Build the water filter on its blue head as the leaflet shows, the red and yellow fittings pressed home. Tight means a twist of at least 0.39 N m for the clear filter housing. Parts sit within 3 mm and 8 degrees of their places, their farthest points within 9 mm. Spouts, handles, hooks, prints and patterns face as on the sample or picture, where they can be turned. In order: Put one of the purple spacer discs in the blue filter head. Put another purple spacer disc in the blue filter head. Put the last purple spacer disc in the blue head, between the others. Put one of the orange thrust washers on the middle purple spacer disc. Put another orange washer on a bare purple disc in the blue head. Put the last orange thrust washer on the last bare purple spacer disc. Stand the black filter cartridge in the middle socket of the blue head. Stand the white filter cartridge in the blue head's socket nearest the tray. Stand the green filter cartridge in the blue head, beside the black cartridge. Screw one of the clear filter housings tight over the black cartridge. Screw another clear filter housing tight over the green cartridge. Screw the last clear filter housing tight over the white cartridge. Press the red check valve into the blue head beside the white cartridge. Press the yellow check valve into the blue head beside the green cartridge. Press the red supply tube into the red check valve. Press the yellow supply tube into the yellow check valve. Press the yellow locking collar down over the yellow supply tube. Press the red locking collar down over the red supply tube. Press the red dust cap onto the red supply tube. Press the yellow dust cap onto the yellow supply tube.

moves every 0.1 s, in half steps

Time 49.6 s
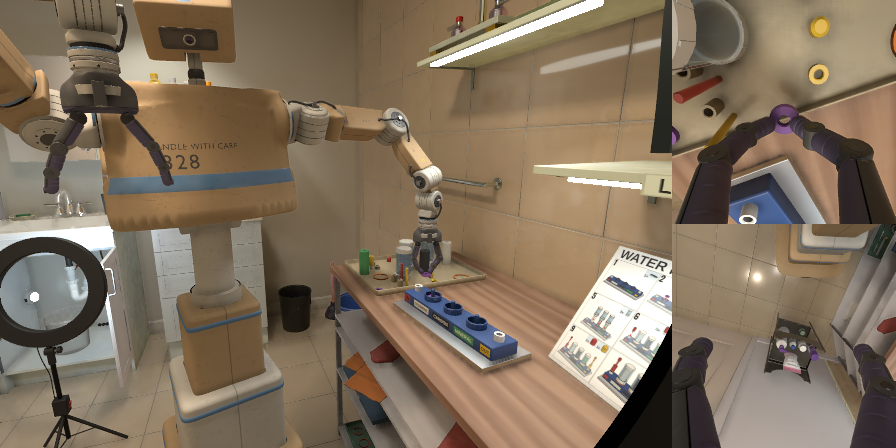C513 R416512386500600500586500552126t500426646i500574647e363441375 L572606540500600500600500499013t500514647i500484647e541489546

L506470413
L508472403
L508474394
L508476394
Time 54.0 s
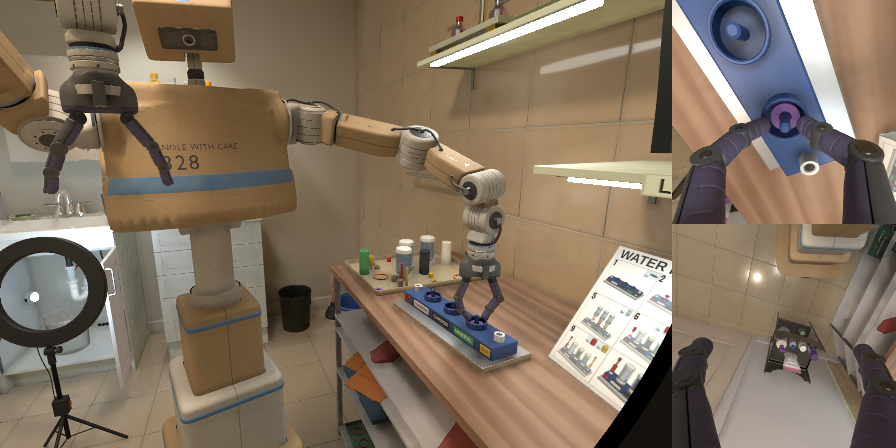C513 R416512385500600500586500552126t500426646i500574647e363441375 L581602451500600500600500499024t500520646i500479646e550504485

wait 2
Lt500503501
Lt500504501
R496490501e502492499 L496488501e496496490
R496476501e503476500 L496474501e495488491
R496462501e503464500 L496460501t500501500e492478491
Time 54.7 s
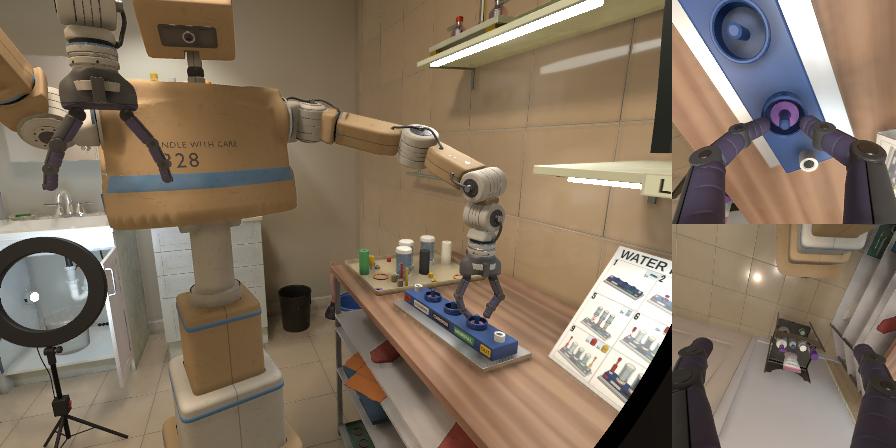C513 R416510385500600500586500552126t500426646i500574647e363438375 L581600451500600500600500500027t500523647i500479646e549503485

R496460501e504462499 L496458501t500499499e493476492
R496468501e504472499 L494466502e492482491
Lt500499500e495498491
Lt500499500
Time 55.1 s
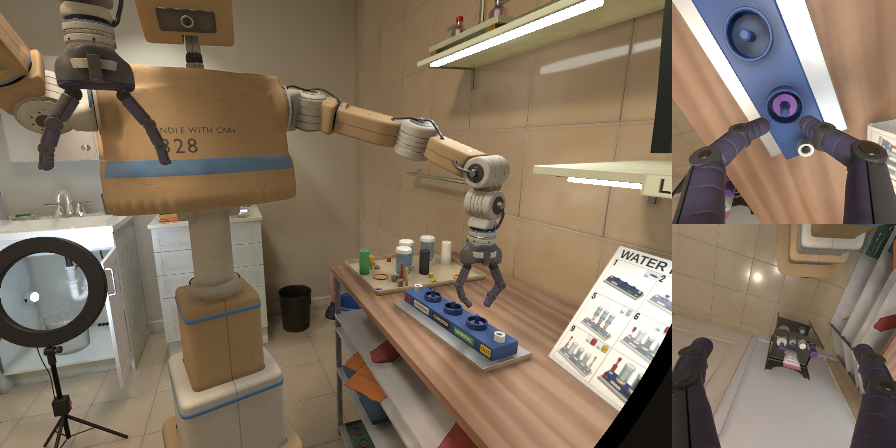C513 R416504385500600500586500552126t500426646i500574647e363432375 L581594451500600500600500499026t500522646i500479646e548499485

hold
hold
hold
L491488508
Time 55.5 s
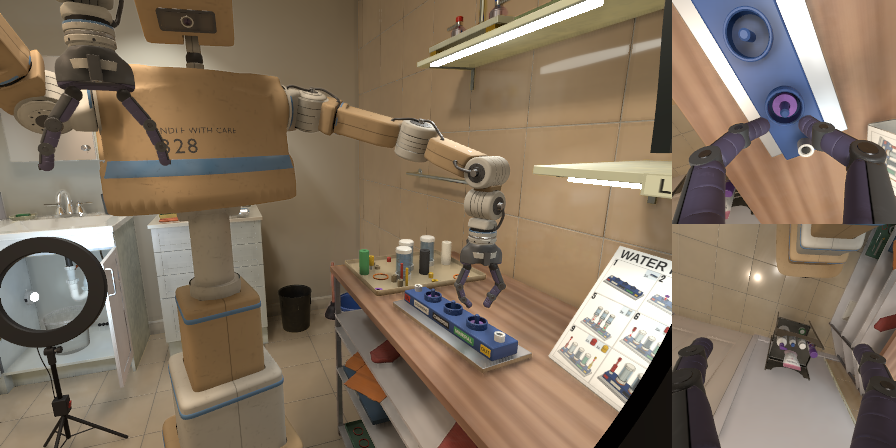C513 R416504385500600500586500552126t500426646i500574647e363432375 L581594451500600500600500499026t500522646i500479646e548500486

L483484520500498500500t500496499i500505499
L470486542500494500500t500497500i500503500
L455490561500492500500t500497499i500504499
L444494576500490500500t500501501i500499501
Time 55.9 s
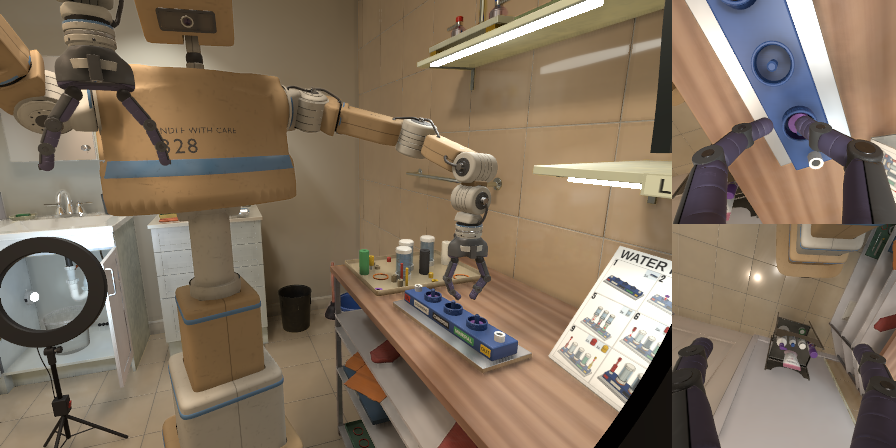C513 R416504385500600500586500552126t500426646i500574647e363432375 L575592460501600500600499504019t500519645i500483646e551498499

L438500584500490500500t500498499i500504499
L436506588500490500500t500502501i500499501
R497498500 L435508589500490503500t500497499i500504499
L436510588500490503500t500500501i500498501
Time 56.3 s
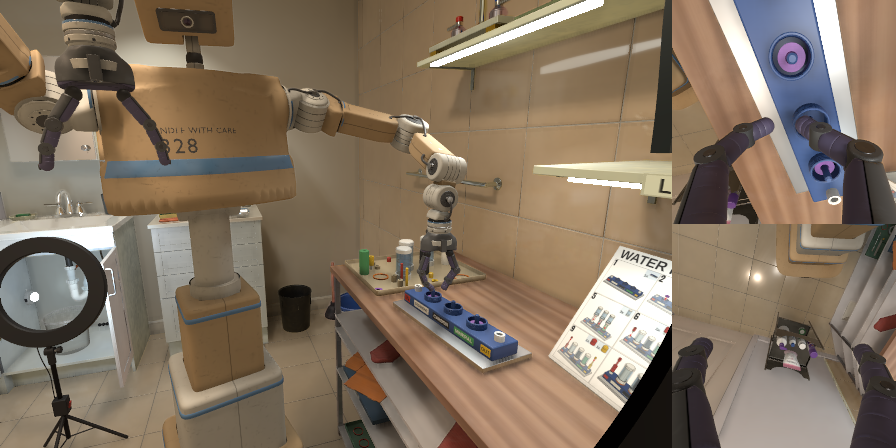C513 R416504385500600500586500552126t500426646i500574647e363432375 L564594476501600500599499510019t500519646i500483646e551495519

L438510587498490501500
L436512588500490500500
L436512588500490500500
L436512588500488503500
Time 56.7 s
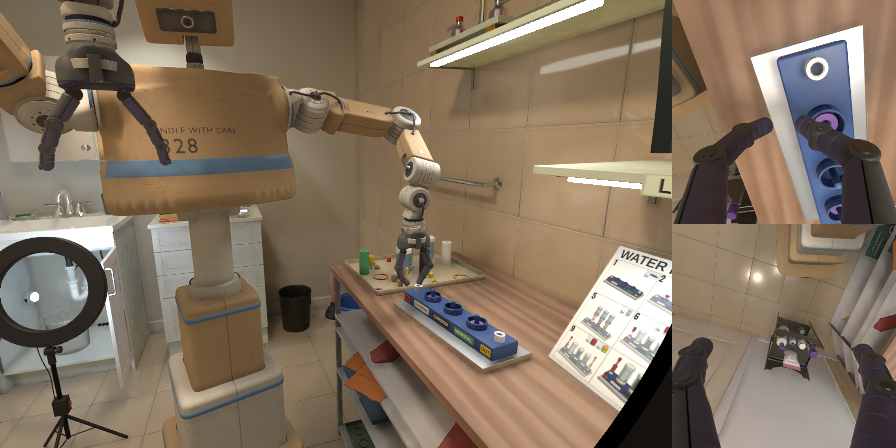C513 R416504385500600500586500552126t500426646i500574647e363432375 L550597496501600500598499518020t500518646i500482647e547489533

L436514588500488503500
L438514587498490501500
L436516588500490500500
L438516589500490500500
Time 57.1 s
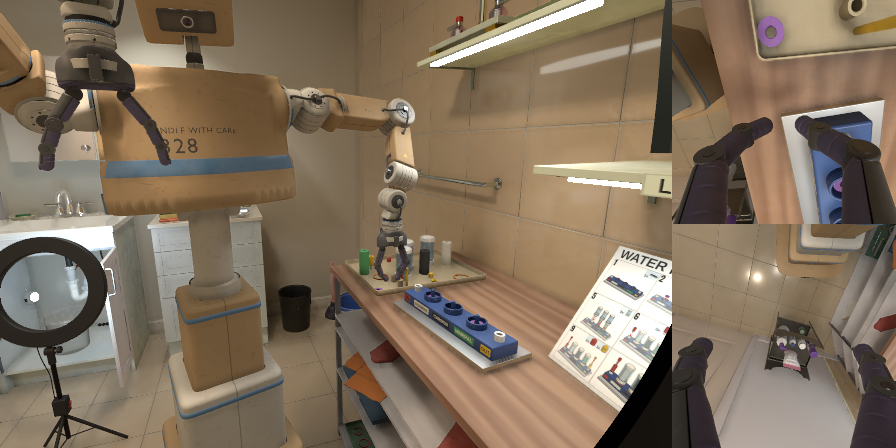C513 R416504385500600500586500552126t500426646i500574647e363432375 L538601514500600501597499526020t500518646i500482647e544483540

L441518584500490500500
L447520576497490500500
L453522565497492500500
L470522542500494500500
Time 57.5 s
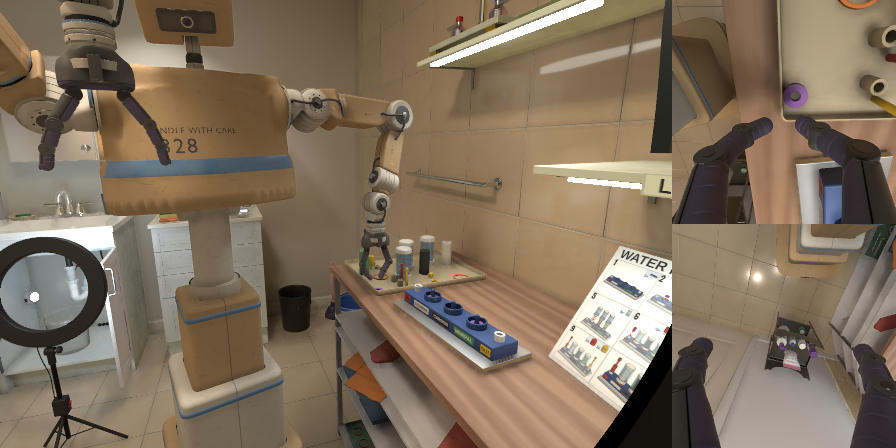C513 R416504385500600500586500552126t500426646i500574647e363432375 L528606528500600500595500532020t500518646i500482647e543482543

L483520520
L494512505
hold
hold
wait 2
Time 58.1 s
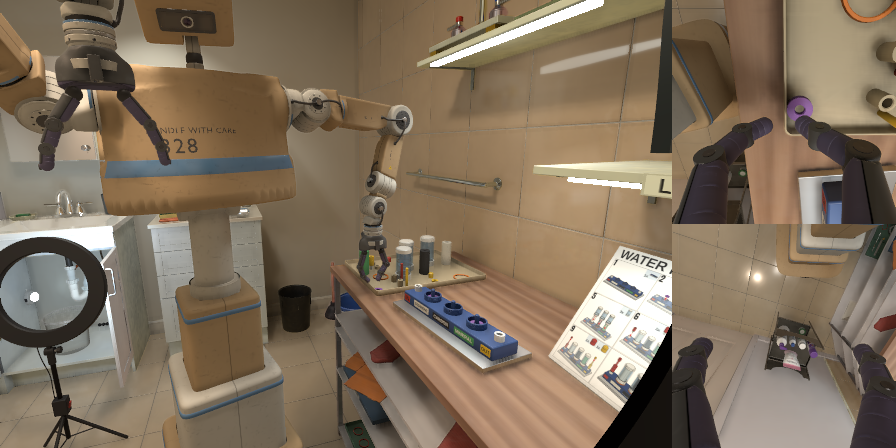C513 R416504385500600500586500552126t500426646i500574647e363432375 L527608530500600501594500533020t500518646i500482647e543485542

hold
L499498498
L500498497
hold
hold
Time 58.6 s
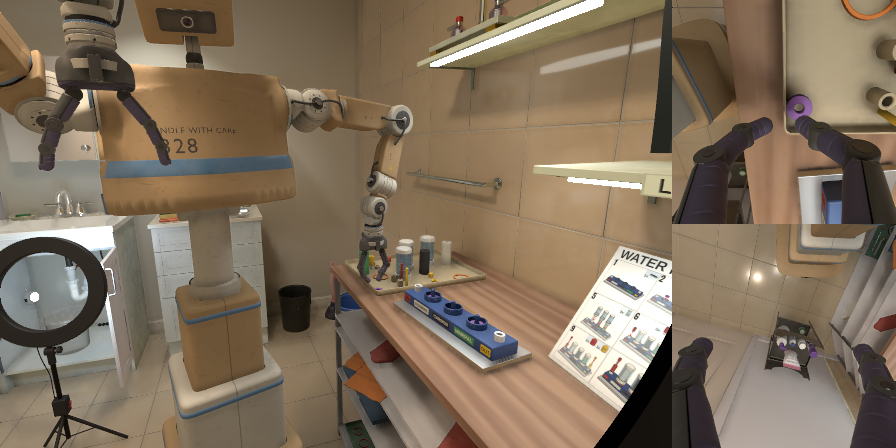C513 R416504385500600500586500552126t500426646i500574647e363432375 L527608529500600501594500533020t500518646i500482647e543485542

hold
L497508503
L497518503
L497528503
L497530503
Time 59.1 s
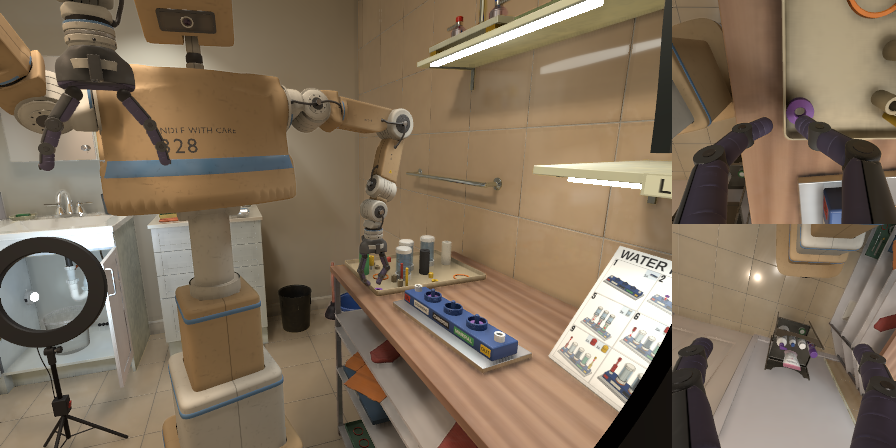C513 R416504385500600500586500552126t500426646i500574647e363432375 L527612529500600500594500533020t500518646i500482647e543488541

L496526501
L497516500
hold
L497500500
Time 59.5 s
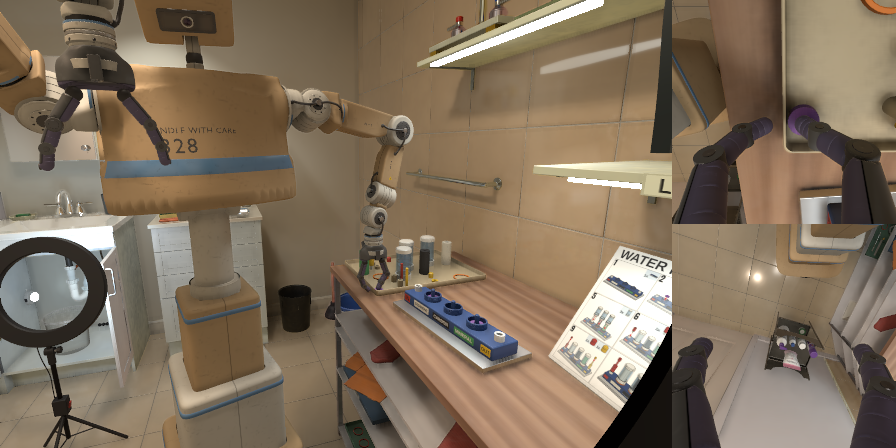C513 R416504385500600500586500552126t500426646i500574647e363432375 L527616529500600501594500533019t500518646i500482647e543492540

Lt500501500
hold
hold
L498498507
L498498515
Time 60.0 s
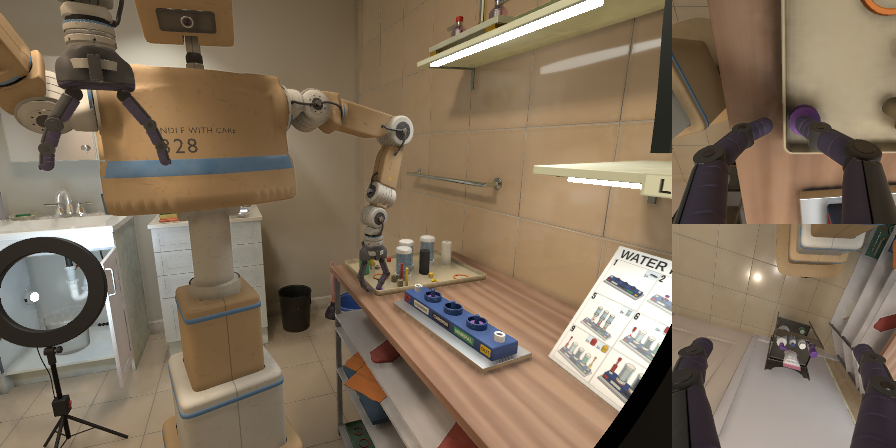C513 R416504385500600500586500552126t500426646i500574647e363432375 L527616530500600500594500533020t500519646i500482647e543492540

L497496521
L497496518
L498490513
L497484505
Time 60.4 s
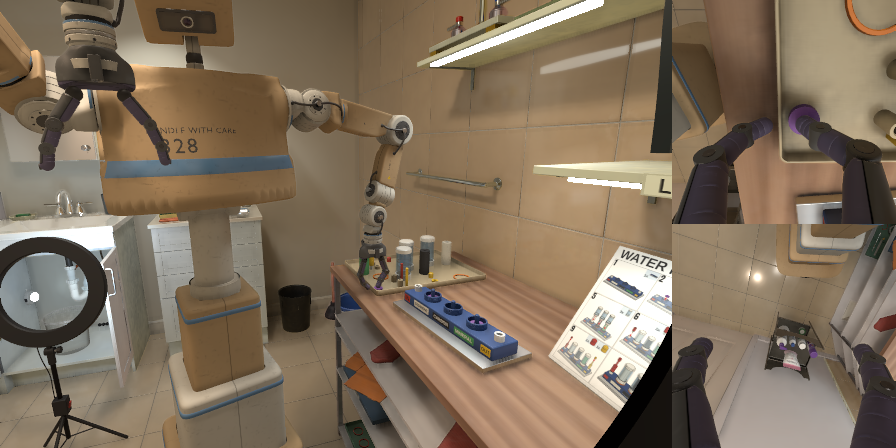C513 R416504385500600500586500552126t500426646i500574647e363432375 L527616533500600501594500533020t500519646i500482647e543492541

L497480500
L499482498
L497488500
hold
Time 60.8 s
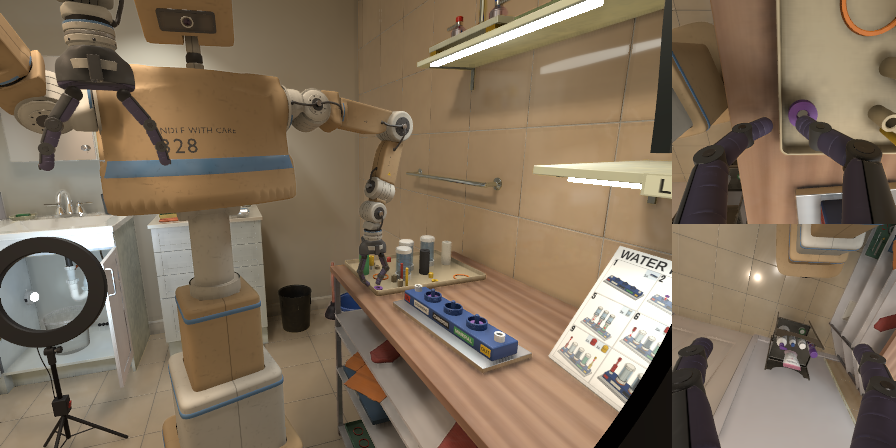C513 R416504385500600500586500552126t500426646i500574647e363432375 L527613533500600501594500533020t500519646i500482647e543489541

hold
hold
L498494501499506498500
L498492501499514498500
L498492501500520500500
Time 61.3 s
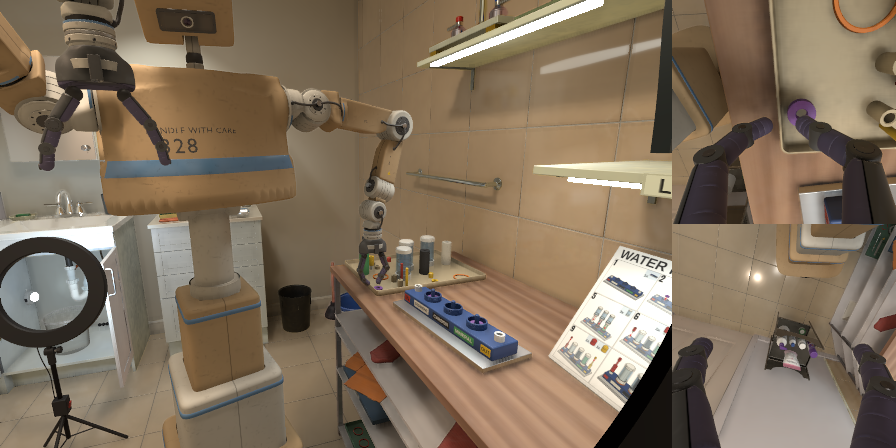C513 R416504385500600500586500552126t500426646i500574647e363432375 L527612533501600500596499527020t500519646i500482647e543488542

L497492500500522500500
L497490500500528500500
L497488500500534500500
L500486500500538500500
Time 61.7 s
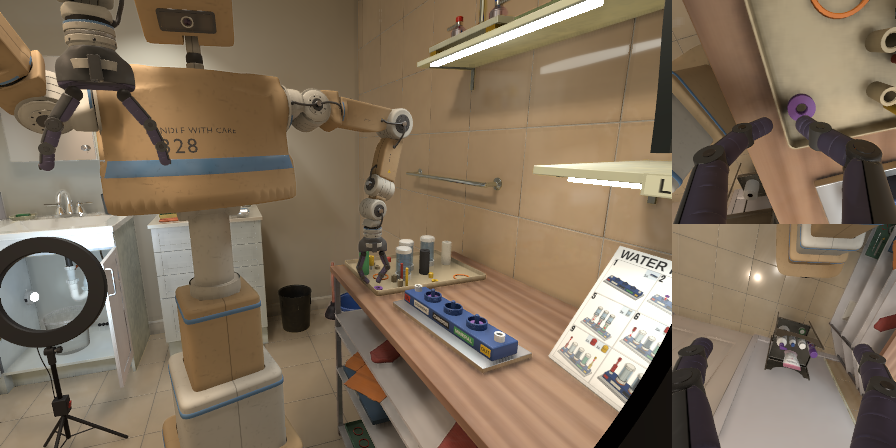C513 R416504385500600500586500552126t500426646i500574647e363432375 L527611533500600500600500506020t500519646i500482647e543487542

L501486502500538500500
L500486503500538500500
L498488501500538500500
L500488503500538500500
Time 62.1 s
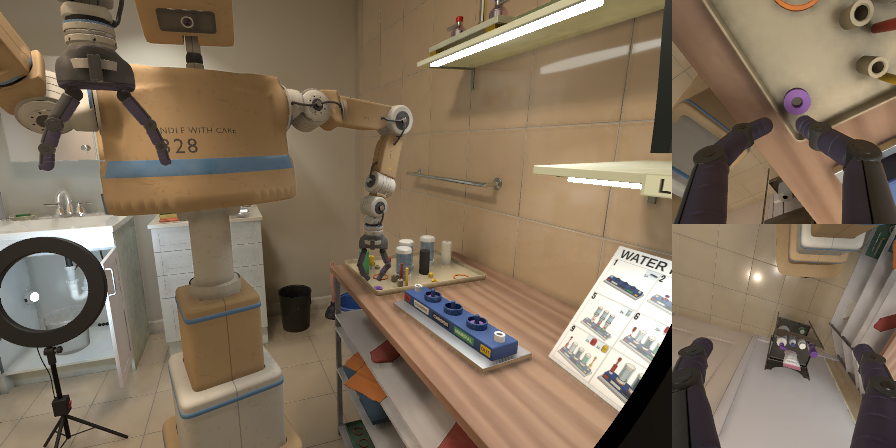C513 R416504385500600500586500552126t500426646i500574647e363432375 L528608533500600500598500479020t500519646i500482647e543485542

L500488503500536500500
L501488502500536500500
L501488502499538498500
L504488502499538498500
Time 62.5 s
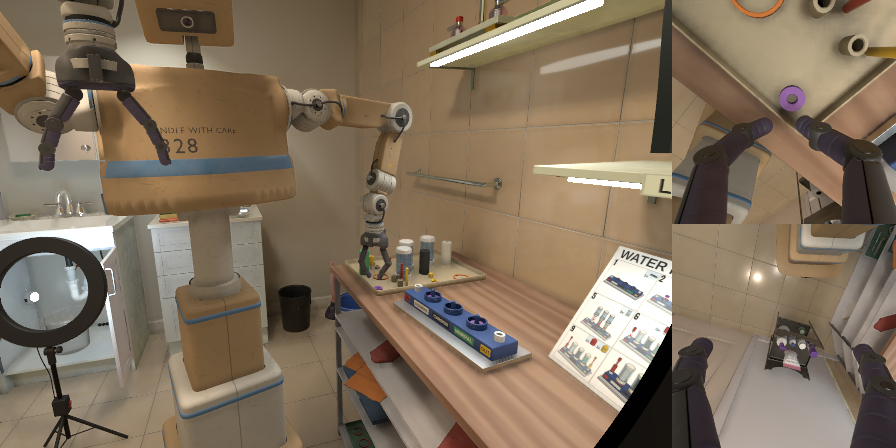C513 R416504385500600500586500552126t500426646i500574647e363432375 L528606534501600500589499454020t500519646i500482647e543482543

L504488505500538500500
L504490505500538500500
L505492503500538500500
L505494503500536500500
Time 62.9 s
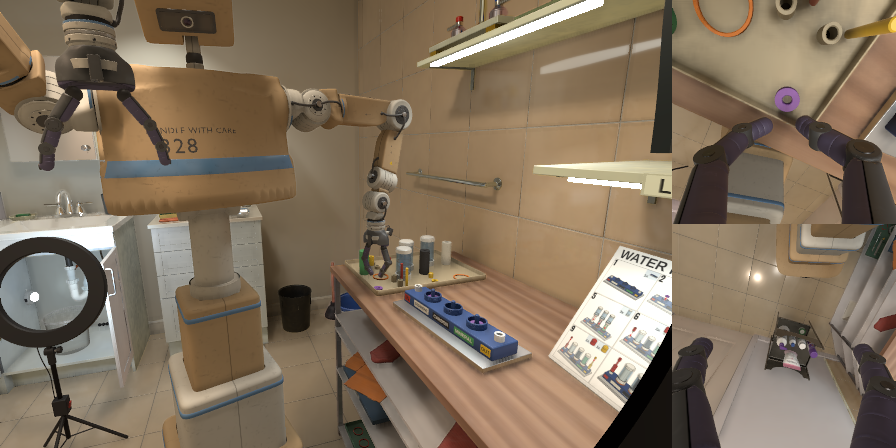C513 R416504385500600500586500552126t500426646i500574647e363432375 L530605534500600500573500431020t500519646i500482647e543481543

L507496505500536500500
L505500503500536500500
L503504503500538500500
L500506500499534498500
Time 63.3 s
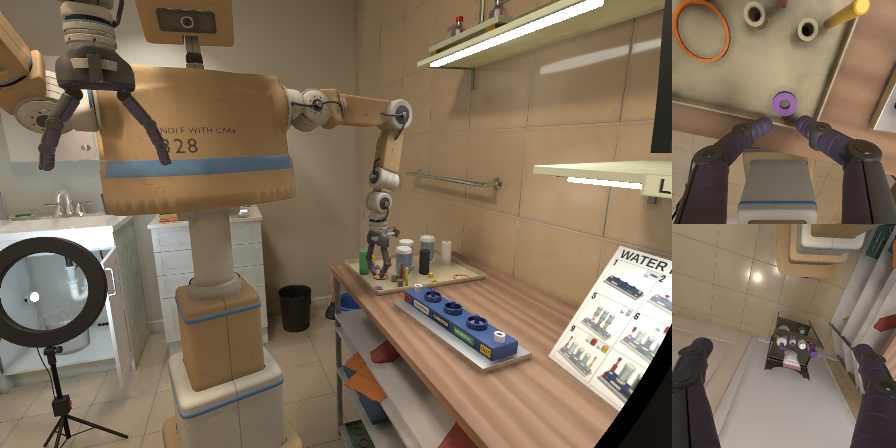C513 R416504385500600500586500552126t500426646i500574647e363432375 L531606535500600500553500415020t500519646i500482647e543481543

L498506501499530498500
L497508500500520500500
L497510500500512500500
L497508500
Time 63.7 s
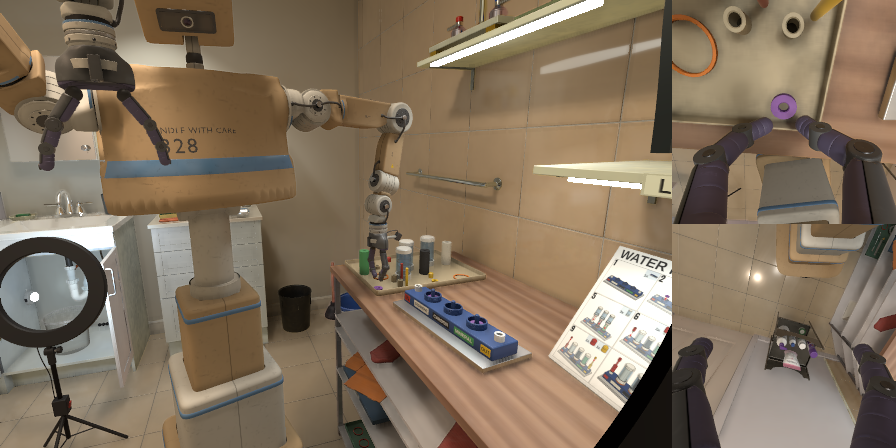C513 R416504385500600500586500552126t500426646i500574647e363432375 L531608535500600499541499409020t500519646i500482647e543483543

hold
hold
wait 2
L500506500
L501516502503500500500
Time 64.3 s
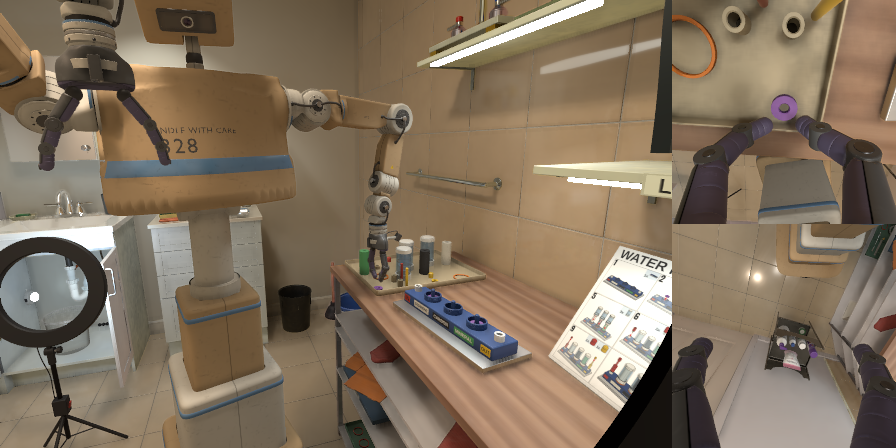C513 R416504385500600500586500552126t500426646i500574647e363432375 L531609535500600499541499409020t500519646i500482647e543484543

L500524500
L500526500
L498524501
L497516503
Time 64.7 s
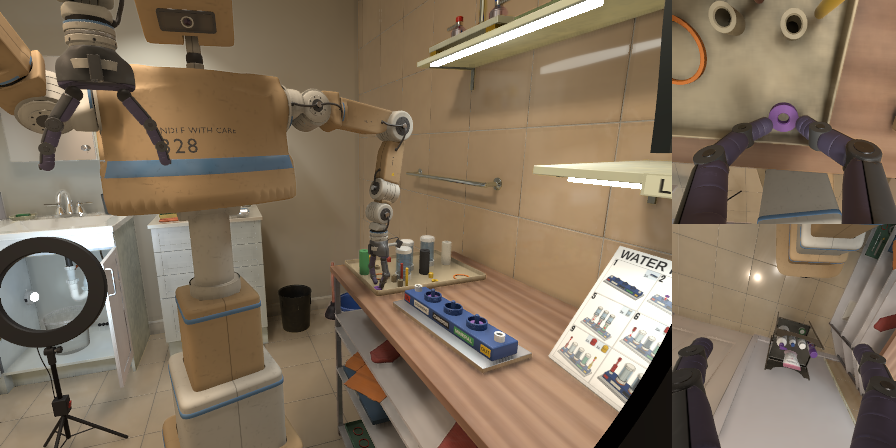C513 R416504385500600500586500552126t500426646i500574647e363432375 L532615535500600501541501409020t500519646i500482647e543489541

hold
L497500500
L497498500
Lt500495500i500505500
hold
